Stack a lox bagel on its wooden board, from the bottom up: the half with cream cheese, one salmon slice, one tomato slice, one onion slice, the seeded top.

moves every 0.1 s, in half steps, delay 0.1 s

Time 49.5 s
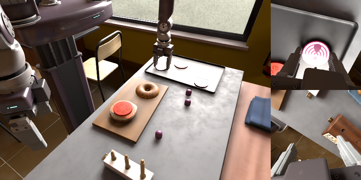C540 R444580311501600500526500404094e426466346 L533626451500600500415499553063e522498454

L481420469
L468438445500502500500
L455464422
L448484410499504503500
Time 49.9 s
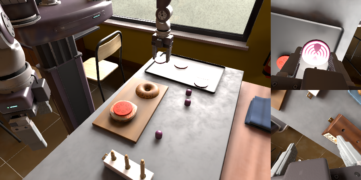C540 R444580311501600500526500404094e426466346 L528612443500600500415500553063e514487447

L445496407
L444500405
L444500405500502500500
L444498405
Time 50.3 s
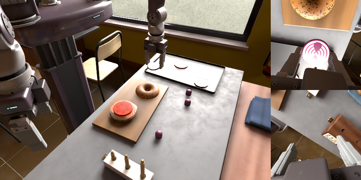C540 R444580311501600500526500404094e426466346 L517611423500600501416499554063e504486431

L443498404498504501500
L443500404
L446500404
L446500404498502501500
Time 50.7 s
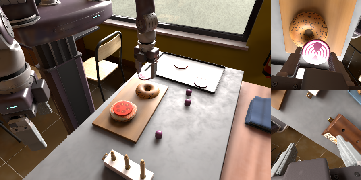C540 R444580311501600500526500404094e426466346 L507611406500600501417499556063e496487422

L444500405498504501500
L444500405
L445500407498502501500
L448502412498502501500
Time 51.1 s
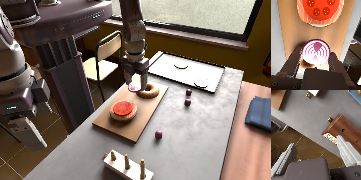C540 R444580311501600500526500404094e426466346 L495611383500600501418500557063e482492410

L453504418498502501500
L463512436498504501500
L472520456
L482526476
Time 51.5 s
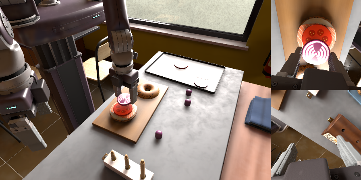C540 R444580311501600500526500404094e426466346 L487612369500600501419499559063e476496405

L491526487
L496518497498502501500
L498506501
hold
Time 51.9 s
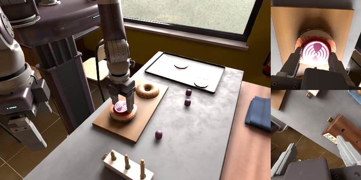C540 R444580311501600500526500404094e426466346 L484617365500600501420499560063e475502402

hold
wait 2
L500498504
hold
hold
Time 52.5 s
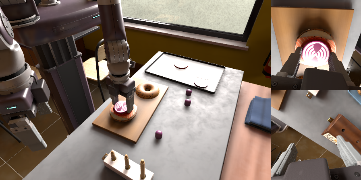C540 R444580311501600500526500404094e426466346 L484617365499600500420499560063e475502402

hold
R514504522500496500500 L499498503500500500518
R531514545500490500500 L502496504500500500519
R549522569498484501500 L506484511
R560526586498482501500 L513474520
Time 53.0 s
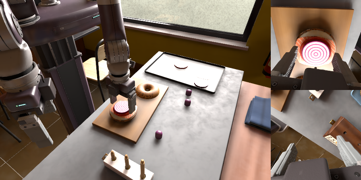C540 R448582316501600500531500405094e431466349 L484617365500600500420499560082e475501403

R564530593500480500500 L526474538
R567530593502480499500 L539480554499498498504
R566532592502480499500 L546490564
R567532593500480500500 L549496569
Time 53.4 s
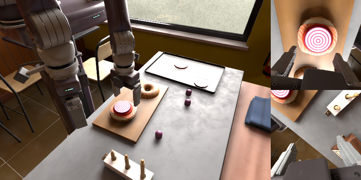C540 R462589335500600500544500410094e443469357 L490612373500600500420500560086e481494407

R566532592499480498500 L551498573
R567530593501480497500 L553496572502500499504
R567532593502480499500 L554498573
R567532593502480499500 L552498574
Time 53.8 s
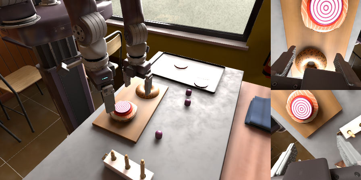C540 R476596354500600499557500418094e456475368 L501612388500600500420500560090e490491414

R566532592502480499500 L551498572
R566532592501480497500 L550500571500500500503
R567536589501480497500 L551504568
R562544585502480499500 L546508564
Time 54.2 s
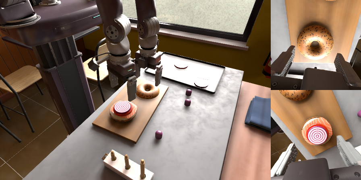C540 R488602370500600499567500425094e464480378 L511612401500600500420500560093e497490420

R548558567502480499500 L537518551
R532566546502482499500 L525528537
R518558524501484497500 L513528520
R507542510501488497500 L504522507
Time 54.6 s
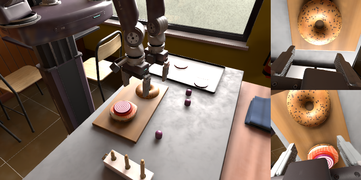C540 R499615385499600500577500436094e473495389 L520617412499600500420500560093e506494427

R499522503501492497500 L498512501
R498506501
hold
hold
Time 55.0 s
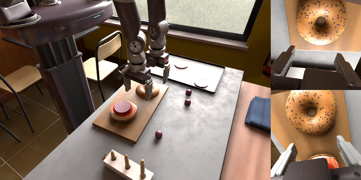C540 R499620386500600500580500440094e474498389 L520619412500600500420500560093e506496426

L498498501
hold
R497498499 L497498499
R497498499
hold
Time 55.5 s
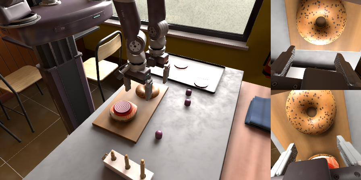C540 R499619386501600500580499440094e474497389 L520619412500600500420500560093e506496426

L497498499
hold
R498500501500500500479 L497498499500500500480
R498502501500502500500 L500502500500502500500
R498504501 L500506500
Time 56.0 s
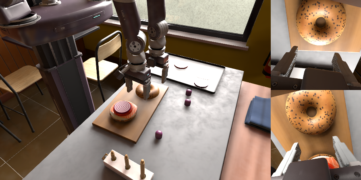C540 R499620386500600500580500440073e474498389 L520620412500600500420500560073e506496426

R498506501500502500500 L499508498500502500500
R498508501500502500500 L499508498500502500500
R496508502500504500500 L499508498500504500500
R496506502 L499508498
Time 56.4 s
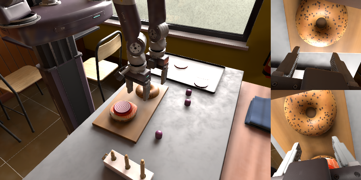C540 R499622386500600500579500438073e474500389 L520622412499600500421500561073e506498426

R498506501500502500500 L499508498500502500500
R499506503500502500500 L499508498500502500500
R499506503500504500500 L500508500
R498506501 L500508500499504498500
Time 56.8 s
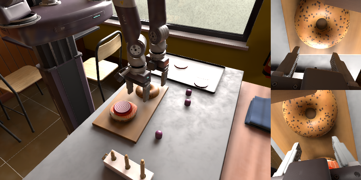C540 R500623386500600500577500437073e475501389 L521624411499600500422499563073e507500425

R496506502500502500500 L499508498
R496508502500502500500 L499508498
R498508501 L499504498500502500500
R498508501
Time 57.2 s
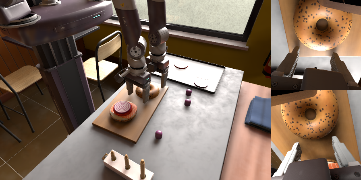C540 R499625386500600500577500436073e475503389 L521626411500600500423500564073e507502425

R498508501
R498510501
R497510499
R498498501
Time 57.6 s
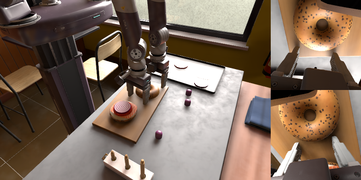C540 R500627386500600500577500436073e475504389 L521626411500600500424500564073e507502425

hold
hold
hold
hold
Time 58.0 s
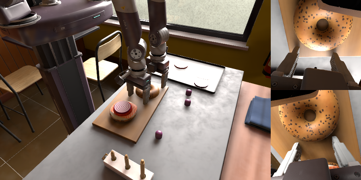C540 R500627386500600500577500436073e475504389 L521626411500600500424500564073e507502425

hold
R500498504 L493500495
R506498511 L490502490
R508498511 L490502490
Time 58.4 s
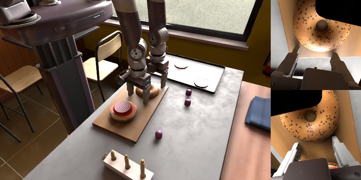C540 R500627387500600500577500436073e475504390 L520626410500600500423500564073e506502424

R507498510 L491500491
R504498507 L492498493
R503498505 L493498495
hold
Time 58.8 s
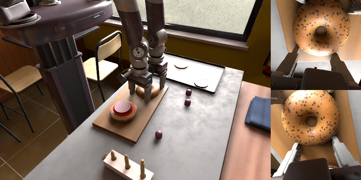C540 R502627389500600500577500436073e476505391 L519626408500600500423500564073e505502423

hold
R501482502 L496482497
R502464504 L495464496
R501448502 L494448494
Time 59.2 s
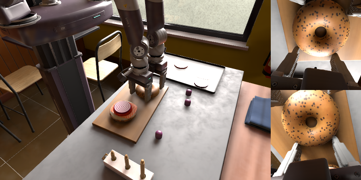C540 R502623389499600500576500435073e475502391 L519623408500600500423500564073e505499423

R497442499 L491442491
R490444490 L482444480
R480452477 L473454467
R471468463 L463470452
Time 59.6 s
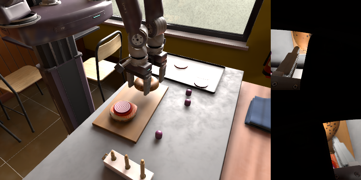C540 R499613386499600499576500435073e472492389 L516612405500600501423500564073e500490423

R463484454 L455484443
R461494449 L452492437
R461496449 L452496437
R460496451 L451498440
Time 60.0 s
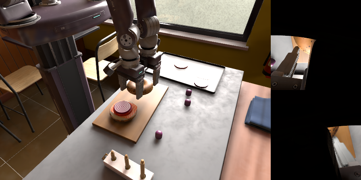C540 R491611375499600499576500435073e468488381 L508611394500600502423499564073e493490417

R460496451 L451498440
R460496451 L451498440
R460498451 L451498440
R464500456 L455500443
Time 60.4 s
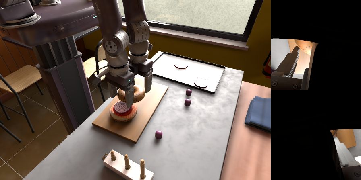C540 R482611364500600499576500435073e464487372 L499611383500600502423499564073e485492411

R469504460 L461502449
R478510471 L469510460
R483518482 L477516469
R492520493 L484518479494502501497
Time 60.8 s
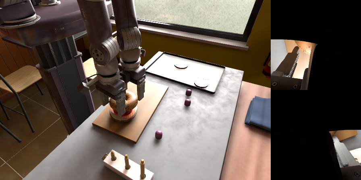C540 R476614356500600499576500435073e461489365 L493613376500600502423499564073e481496407

R498516501 L491514487494502501490
R502508504 L493508492496502500490
hold
hold
